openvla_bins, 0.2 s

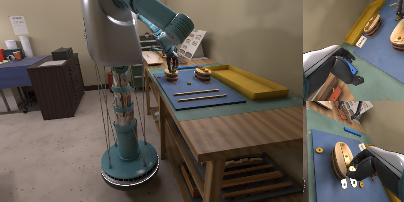R 134 -201 1183, 4 91 41, 65 -34 68, 20, tips 15 29 124, 21 63 125, 4 65 125. L 137 -362 1422, 5 91 42, -98 -3 18, 63, tips 15 -7 124, 22 -86 126, 4 -85 126. Base. Camera 1266, -5 -91 -41

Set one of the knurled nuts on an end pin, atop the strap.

128 128 128 128 128 128 67 128 125 128 128 131 128 128 131 128 128 128 128 128 128 128 169 128 128 128 128 128 128 128 128 128 128 128 128
